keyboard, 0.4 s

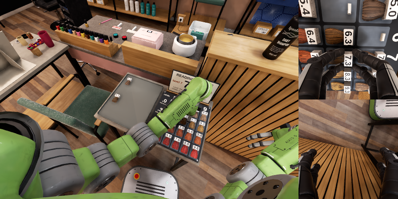R 552 625 158, 0 100 0, -98 0 18, 126, tips 18 -74 147, 18 74 147, -18 74 147, -18 -74 147. L 206 666 329, 0 100 -1, 42 1 91, 14, tips 19 15 146, 18 -15 146, -18 -15 146, -18 15 146. Base. Head 10 56. Camera 700, 0 83 55, 100 0 0

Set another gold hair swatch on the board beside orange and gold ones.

L> f4 x2
